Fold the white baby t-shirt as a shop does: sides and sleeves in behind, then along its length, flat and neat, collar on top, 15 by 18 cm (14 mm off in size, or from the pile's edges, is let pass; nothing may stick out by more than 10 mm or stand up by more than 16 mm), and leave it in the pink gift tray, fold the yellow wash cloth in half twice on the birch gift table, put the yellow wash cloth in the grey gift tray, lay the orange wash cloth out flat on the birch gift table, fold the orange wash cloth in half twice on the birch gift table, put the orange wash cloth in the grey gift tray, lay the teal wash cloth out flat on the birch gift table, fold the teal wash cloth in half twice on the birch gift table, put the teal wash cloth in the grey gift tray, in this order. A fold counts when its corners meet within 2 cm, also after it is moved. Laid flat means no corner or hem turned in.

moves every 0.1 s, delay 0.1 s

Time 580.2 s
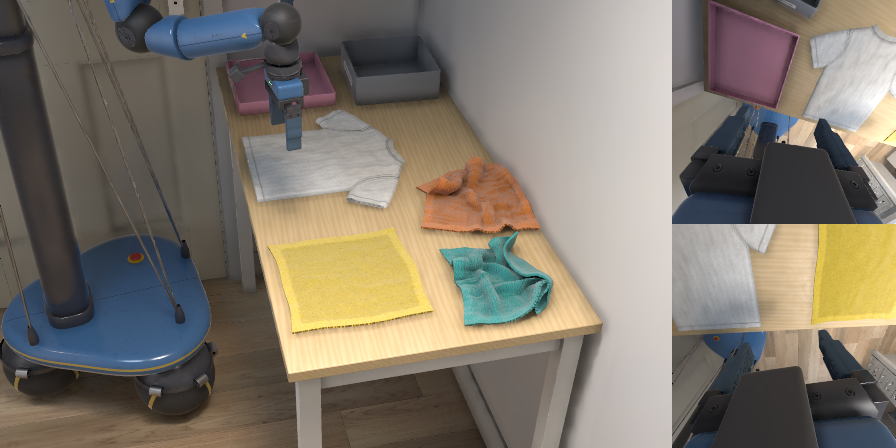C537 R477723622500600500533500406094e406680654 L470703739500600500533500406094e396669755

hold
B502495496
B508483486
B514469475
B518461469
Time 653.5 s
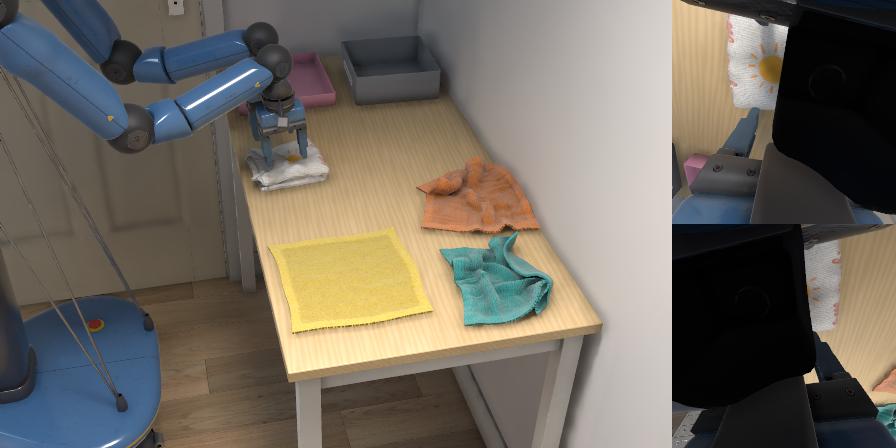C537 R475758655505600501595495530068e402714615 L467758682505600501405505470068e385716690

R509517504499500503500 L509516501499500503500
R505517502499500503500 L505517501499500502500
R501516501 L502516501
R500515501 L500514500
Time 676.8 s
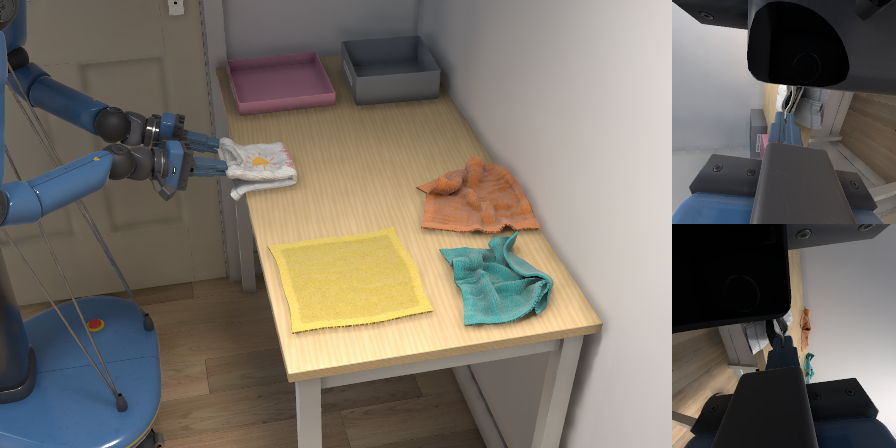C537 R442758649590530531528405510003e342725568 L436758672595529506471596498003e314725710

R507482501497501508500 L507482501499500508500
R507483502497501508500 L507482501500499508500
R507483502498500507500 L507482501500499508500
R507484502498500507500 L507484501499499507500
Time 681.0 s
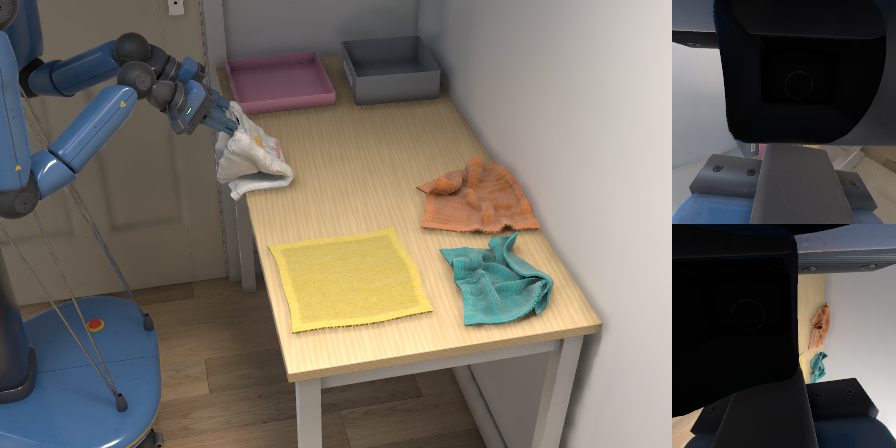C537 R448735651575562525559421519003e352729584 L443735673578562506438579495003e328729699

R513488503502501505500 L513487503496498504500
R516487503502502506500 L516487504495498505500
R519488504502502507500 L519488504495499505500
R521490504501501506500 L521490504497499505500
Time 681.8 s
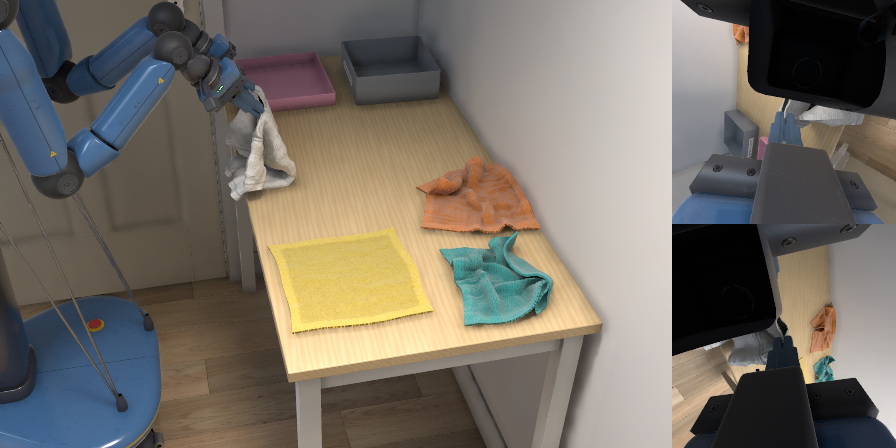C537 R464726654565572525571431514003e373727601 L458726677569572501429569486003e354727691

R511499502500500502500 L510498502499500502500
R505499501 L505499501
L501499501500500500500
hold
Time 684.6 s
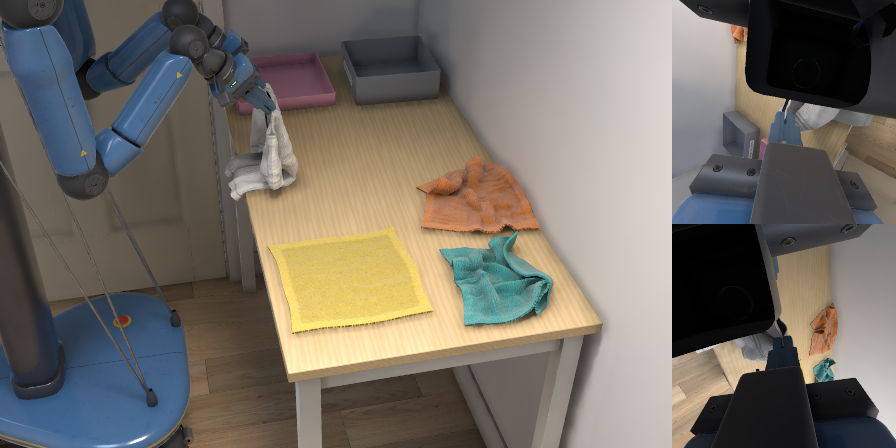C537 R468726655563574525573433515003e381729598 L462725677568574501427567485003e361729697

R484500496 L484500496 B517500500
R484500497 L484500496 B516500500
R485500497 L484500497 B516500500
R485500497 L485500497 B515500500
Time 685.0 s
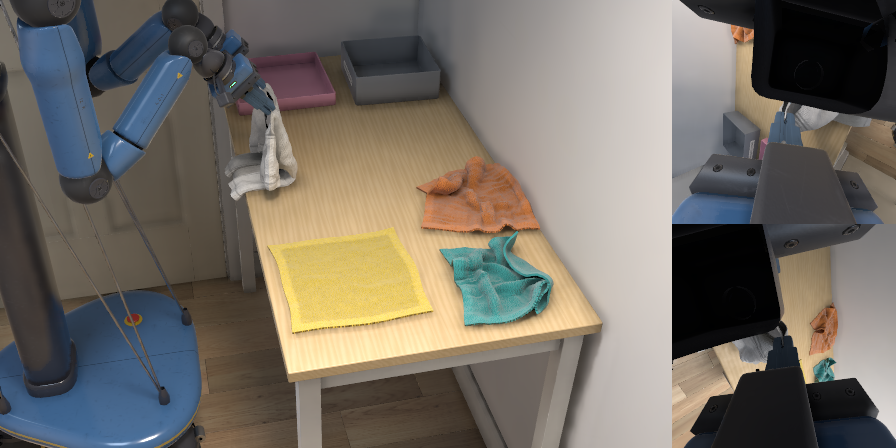C537 R467725654563574525573433514003e384729595 L462726677568574501427567485003e362729701

R485499496 L485500496 B515500500
R486500497 L486500497 B514500500
R487500497 L487499497 B514500500
R488500497 L488500497 B513500500
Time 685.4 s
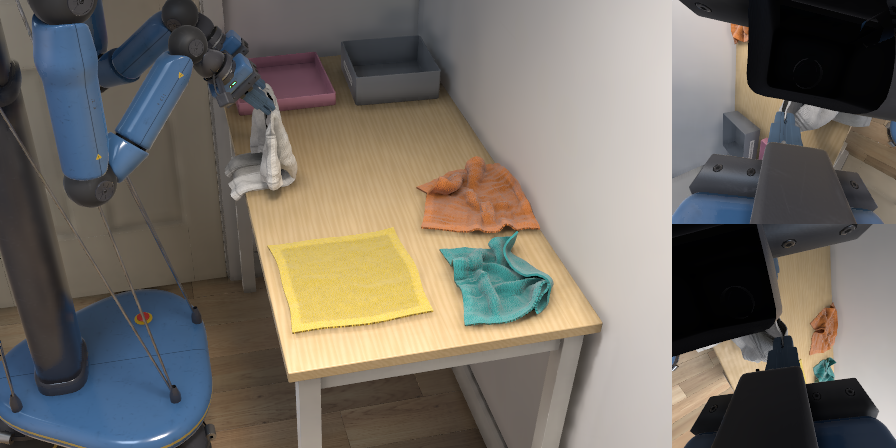C537 R467725654563574525573433514003e386729592 L462726677568574501427567485003e363729705

R489500498 L489500497 B511500500
R490500498 L490500498 B510501500
R490500498 L490499498 B509501500
R492499498 L491499499 B508500500
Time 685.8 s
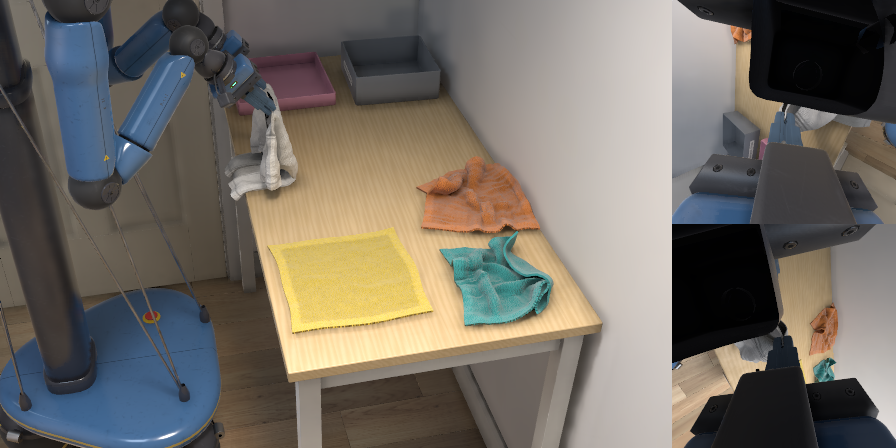C537 R468726654563574525573433515003e389729590 L462726677568574501427567485003e365729708

R494499499 L494500499 B506500500
R495500499 L496500498 B505500500
R496500499 L497500499 B504500500
R497500499 L497500499
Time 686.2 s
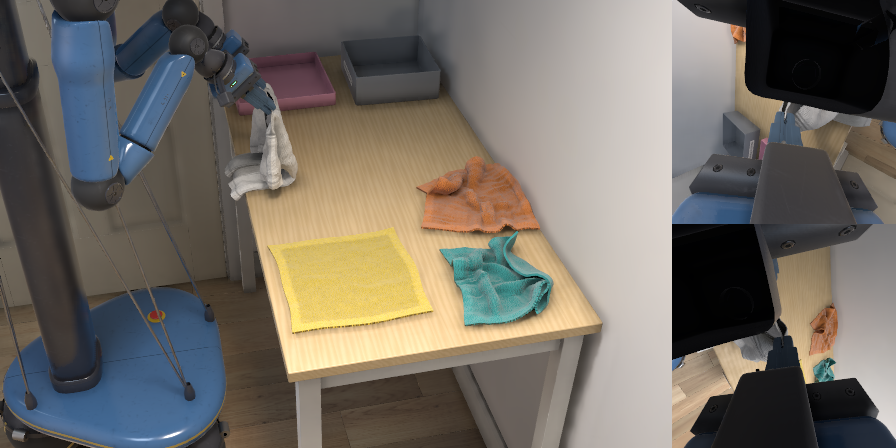C537 R468726654563574525573433515003e390728589 L462726677568574501427567485003e366728710

hold
hold
hold
hold
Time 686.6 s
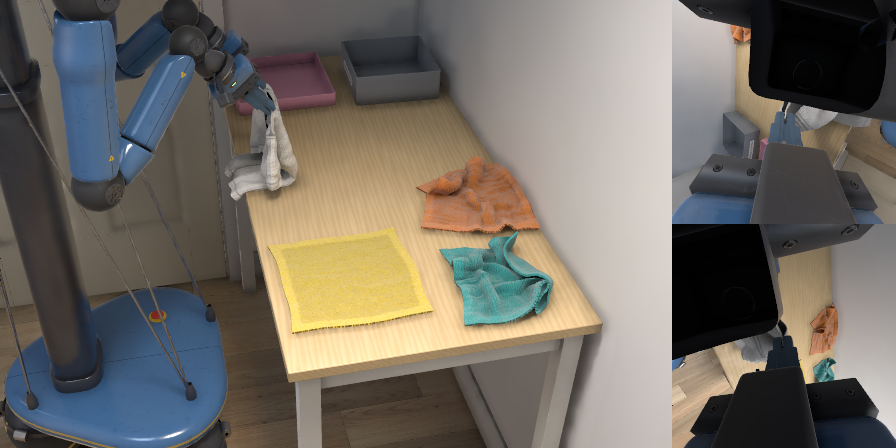C537 R467726654563574525573433515003e390728588 L462726677568574501427567485003e366728711

hold
hold
hold
hold
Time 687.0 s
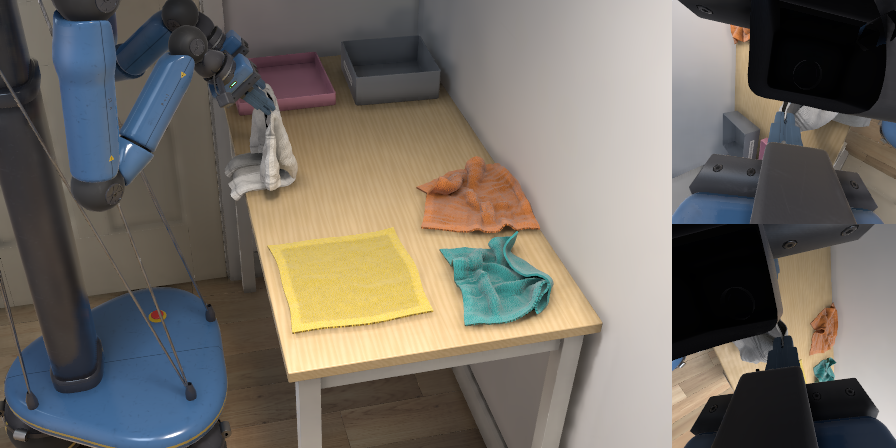C537 R467726654563574525573433515003e390728588 L462726677568574501427567485003e366728711

hold
hold
hold
hold
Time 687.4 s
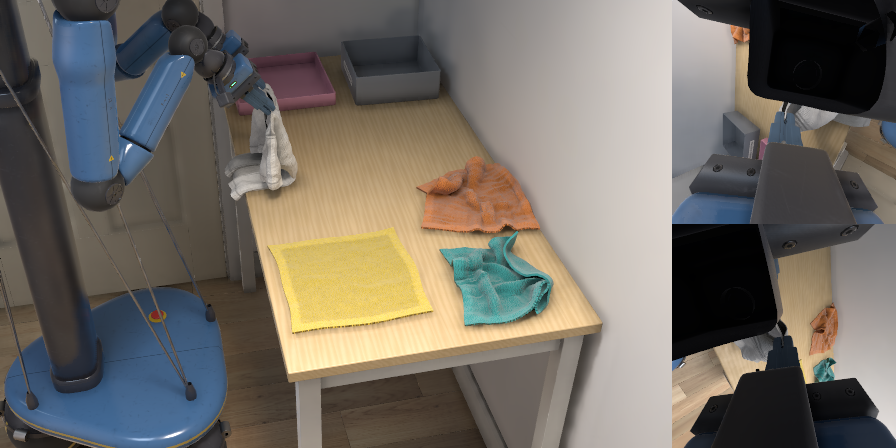C537 R467726654563574525573433515003e390728588 L462726677568574501427567485003e366728711

hold
hold
R504500501500500501500 L504500501500500501500
R510500502499500503500 L510500502499500503500
R517501503499500505500 L517500504499500505500
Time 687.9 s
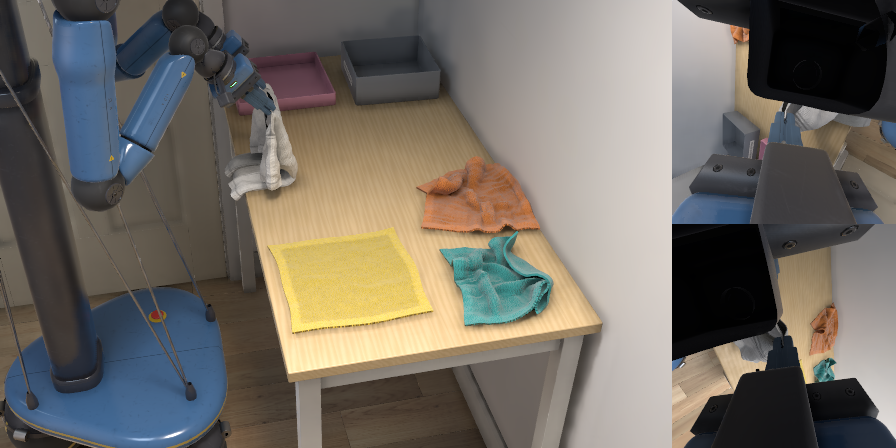C537 R468726654562574525573433515003e391728589 L462726677567574501427567485003e367728710

R521501505499500506500 L521501505499500506500
R524502505499500506500 L524502505499500506500
R526502506498500507500 L525503506499500507500
R525503506498500507500 L525503506498500507500
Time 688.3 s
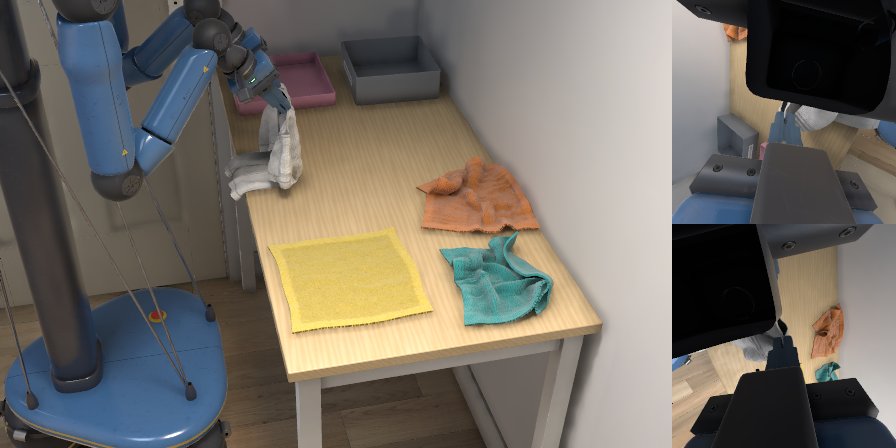C537 R477726656556579524578440516003e399729599 L471726679561579500422560484003e378729704

R525503505498500507500 L525503505498500507500
R525504505498500507500 L525504505499500508500
R524505505499501508500 L524505505499500508500
R523506505499501507500 L523506505498500507500
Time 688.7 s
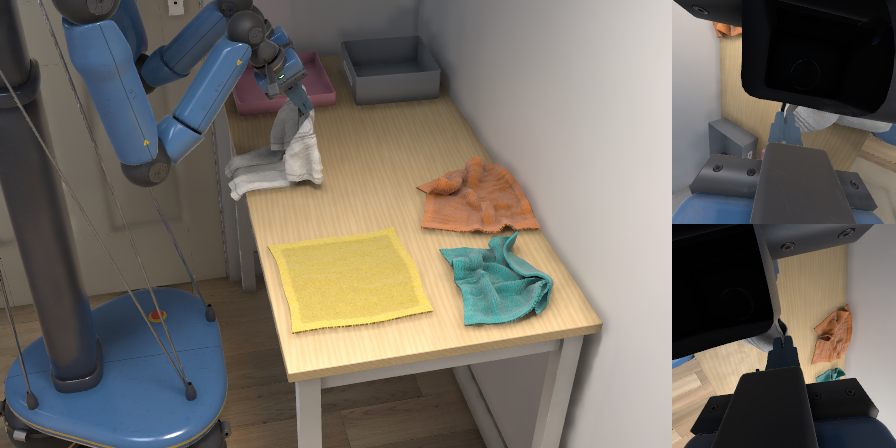C537 R488728659547586522585450517003e411728608 L482728681551586498415550483003e392728699

R523508504499500507500 L523508505498500507500
R522511504498500507500 L522511505499500507500
R521513505498500507500 L521513505499500506500
R521515505499500507500 L521515505499500506500
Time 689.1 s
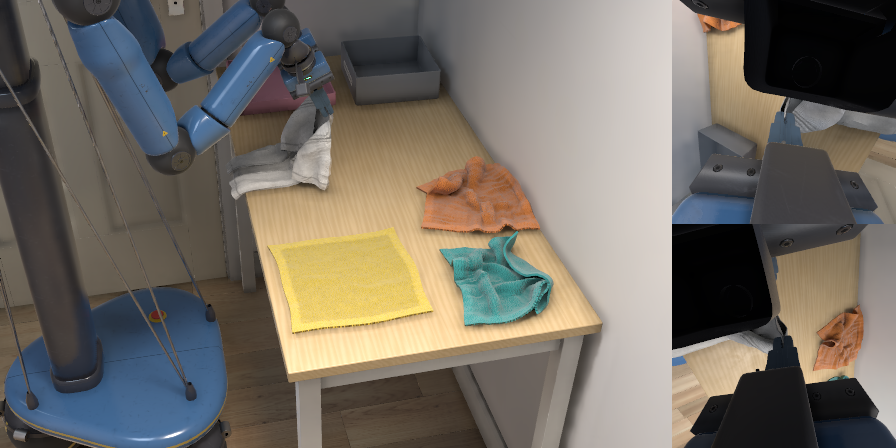C537 R500733661535592519591461518003e424724615 L494733684540592496409539482003e407724698

R521516504499500506500 L521517504498500507500
R521517504499500506500 L520518504498500507500
R520518504499500507500 L519517504499500506500
R519518504499500506500 L519517504499500506500
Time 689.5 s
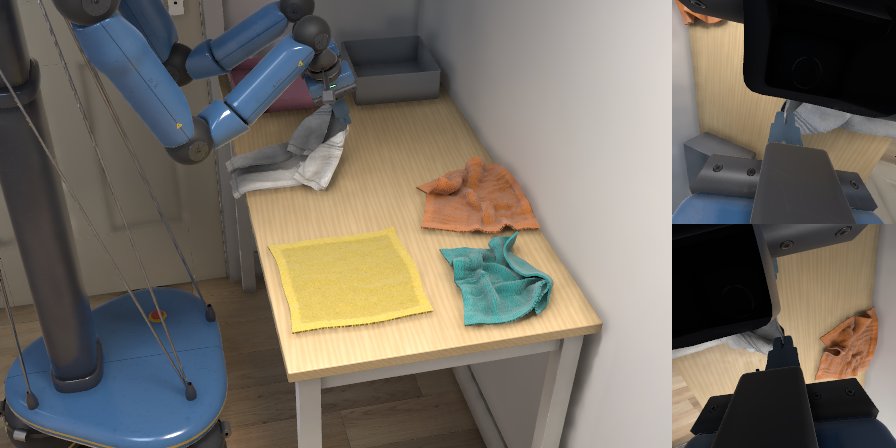C537 R508739663527595518594470518003e431721617 L502740685531595494406530482003e414721699

R518517504499500505500 L518517504499500505500
R517518503499500504500 L517518504499500504500
R517519503499500504500 L517519503499500504500
R516519503499500504500 L517519503499500504500
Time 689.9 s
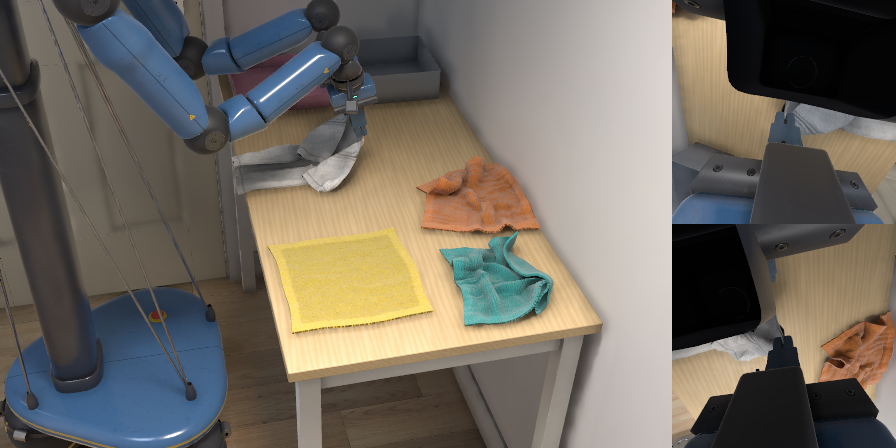C537 R516748664518597516596479519003e439717619 L510748687523597492404521481003e422717699

R516520504499500504500 L516520504499500504500
R516520504499500504500 L516521504499500504500
R516520504499500504500 L516521503499500504500
R516520503499500504500 L516520503499500504500
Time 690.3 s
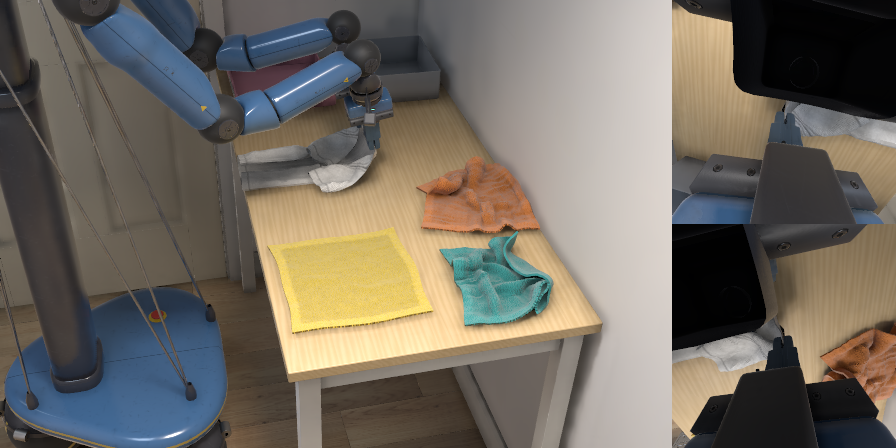C537 R524758666511598514597487519003e448710623 L519758689516598490403514481002e432711700

R516520503499500504500 L516519503499500504500
R514519503500500504500 L514518503500500504500
R512517502500500503500 L512517503500499503500
R509513502500500502500 L509513502499499502500
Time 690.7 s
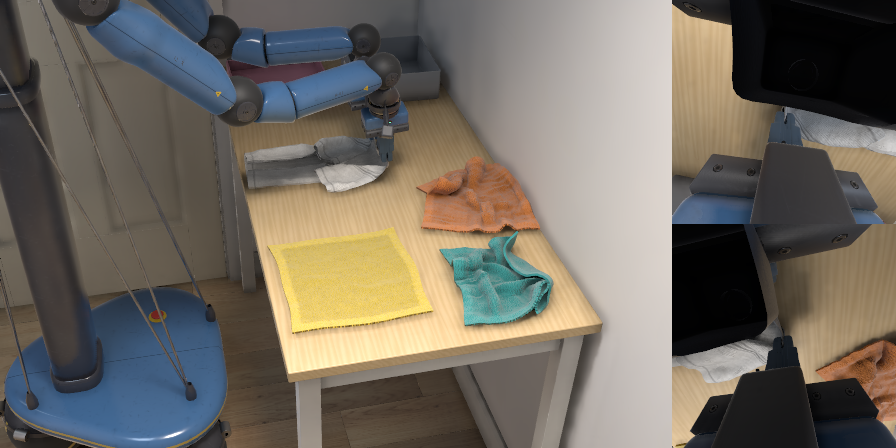C537 R530766667505599514598492520003e455704625 L524766690510599490402508481003e439705700

R506508501499500501500 L506509501499500501500
R503504500
R501501500500500500500
hold
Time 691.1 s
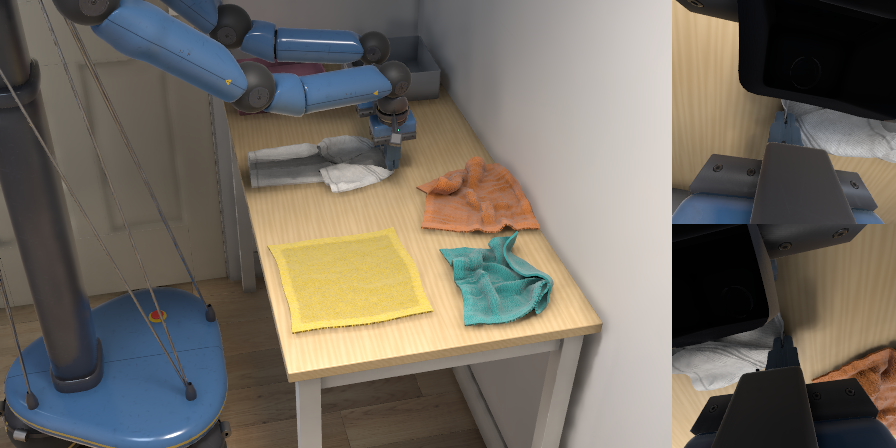C537 R533770668503599513598495519003e460698627 L528770690508599489402505480003e444700701

hold
R501499500500500500528 L502500501500500500527
R503499501 L505499501
R507497502 L507498501
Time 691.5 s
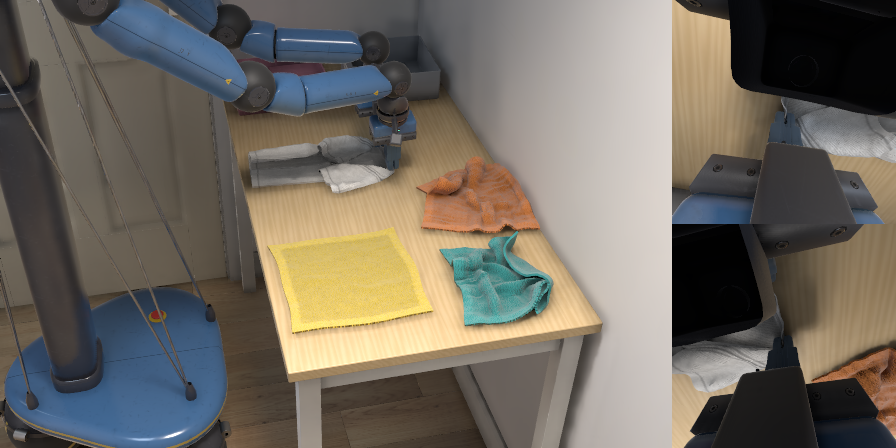C537 R533770668503599513598495519003e460698627 L528770690508599489402505481003e444700701

R508495502 L507496502
R506493501499500500500 L505493502501500500500
R502491499 L502491501502500501500
R500489498498500500500 L500489501502500500500
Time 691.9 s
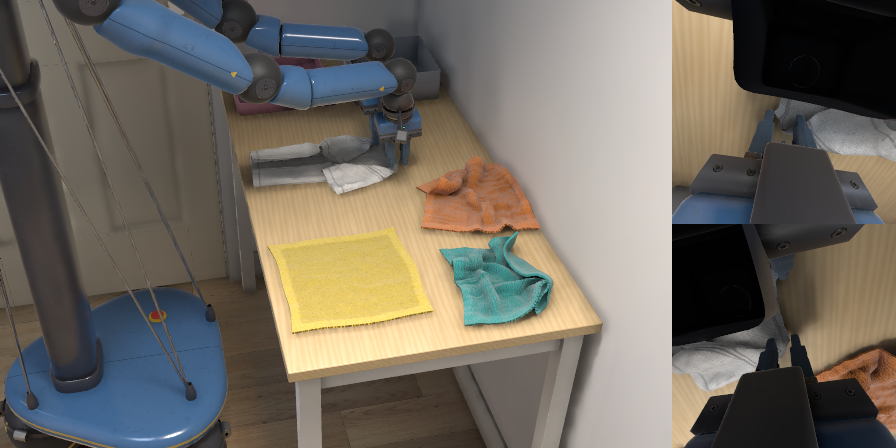C537 R536769668503599512598495520028e464694628 L530769691507599489402505481030e447696701

R499488497498500499500 L499487502502500500500
R499487497498500499500 L497487503503500501500
R499487496497500500500 L498487503
R499488496497500500500 L498488503502500500500
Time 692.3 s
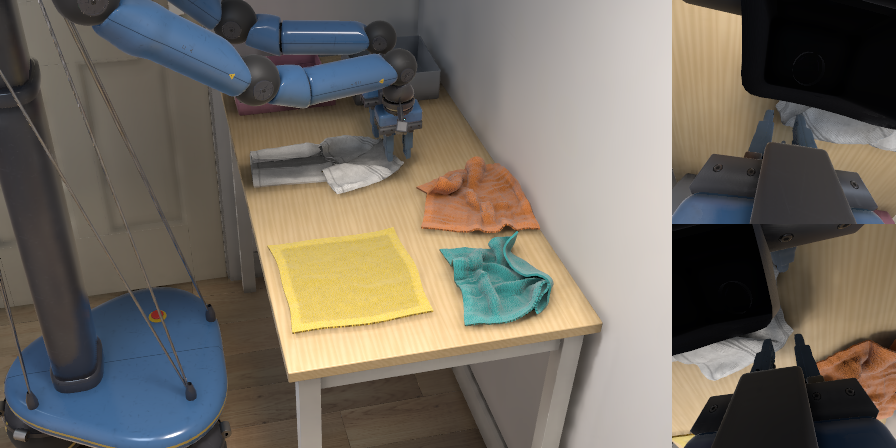C537 R536763667504599510598494520031e462695628 L530763692507600493402505481030e447697700

R499489497 L498489503502500500500
R498490497498501499500 L497490502502500501500
R498491496 L496491502502499500500
R496492496499500499500 L495491502
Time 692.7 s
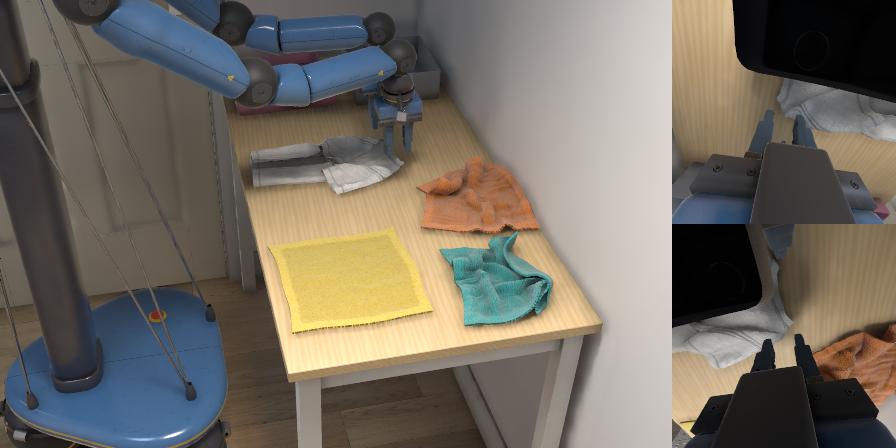C537 R536758665504600506598495519031e461697628 L529758693506600496402505481030e446698700

R495492496499500499500 L493492502502500500500
R493492496499500499500 L492492502
R492492495499500499500 L490493502502500499500
R490493494498500499500 L489493502
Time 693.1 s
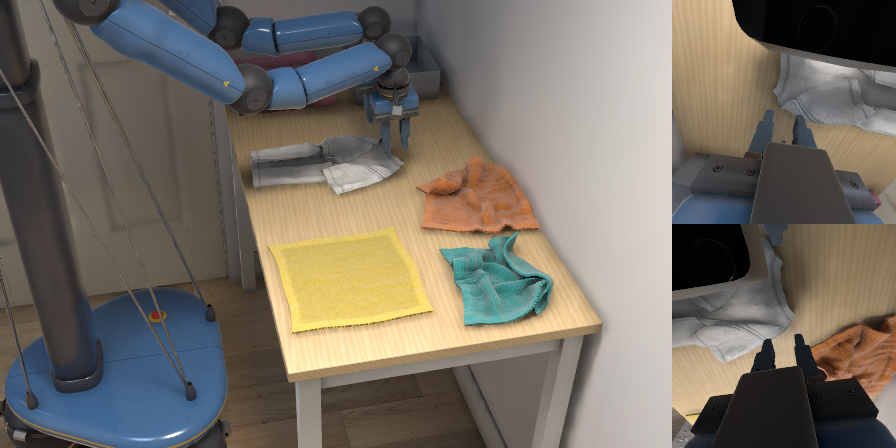C537 R534755664506600505598493519031e458700627 L526755694507600498402506480030e443701700

R490494494 L488494501501500500500
R489495495499500499500 L488495501501500500500
R490495495499500499500 L489496500501500500500
R492497496 L492497500501500500500
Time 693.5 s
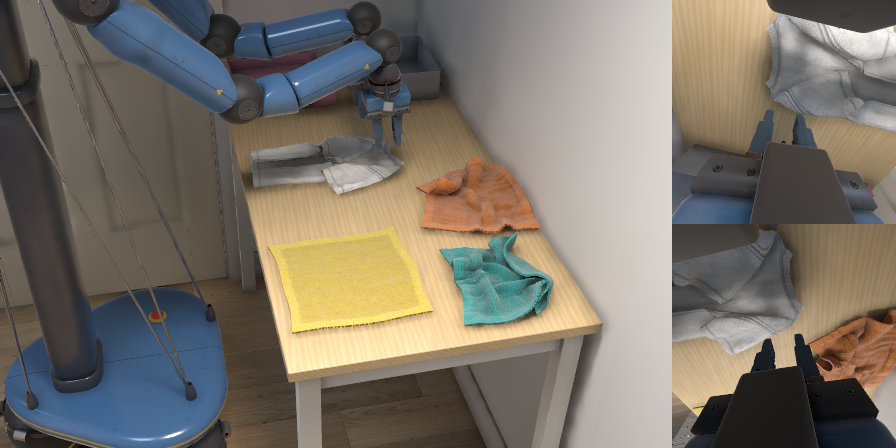C537 R530752661508600503598492519031e454705625 L522752695508600500402508480030e438706700

R495498497 L494497501501500500500
hold
L499500500
hold
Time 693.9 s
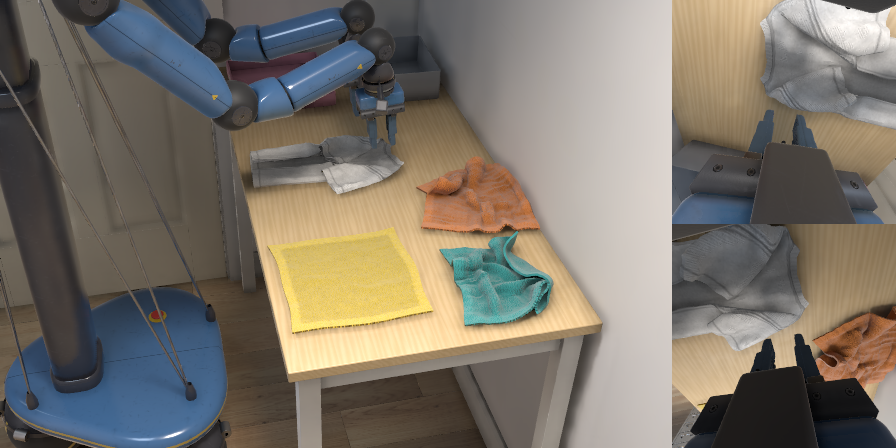C537 R527751660508600502598492519031e452707624 L519751695508600502402508480030e436708700

hold
R499499498500503500500 L499500501500500500497
R498499496500505500500 L497500503
R497500494500508500500 L496500505500500501500
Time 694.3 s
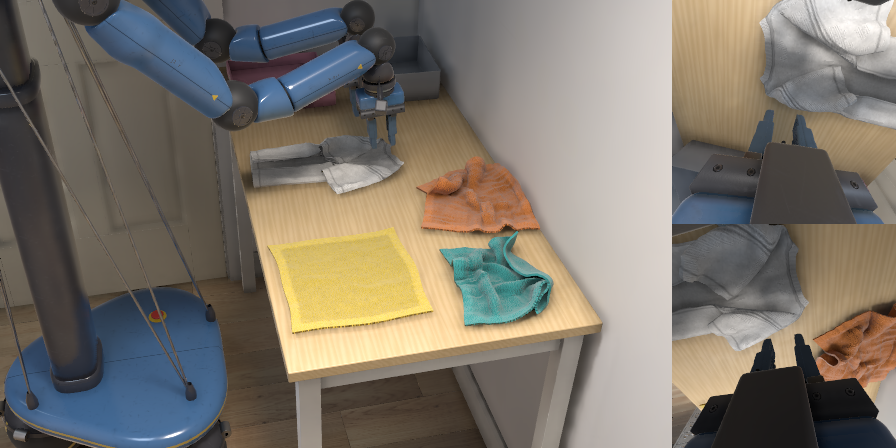C537 R527751660508600502598492517031e452707624 L519751695508600501402508481030e436708700

R497500493500511500500 L495500506
R497500492500514501500 L494500507500500501500
R496500492501515501500 L493500508500500502497
R496500492501515501500 L493500509499500502500
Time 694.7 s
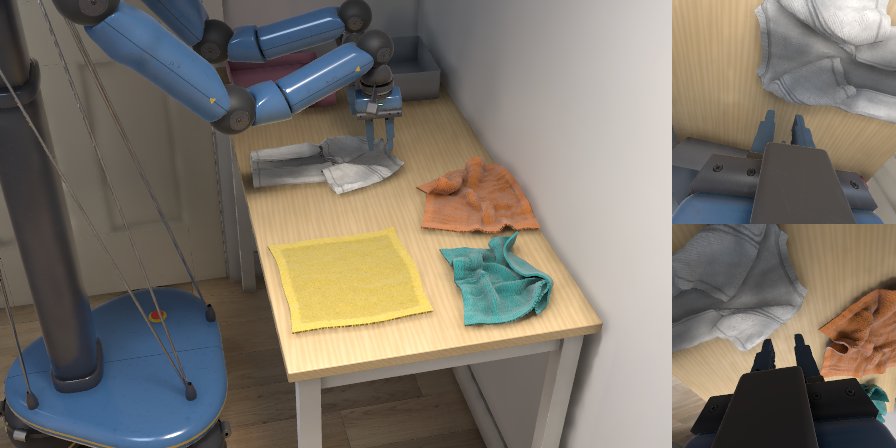C537 R526751656507600501600493499031e451708623 L516752698506600501402507481024e434709701

R496501491500515501500 L493501508499500502497
R496501492500515501500 L493501508500500502500
R496501492501515501500 L493501508500500502497
R496501492501515501500 L493501509
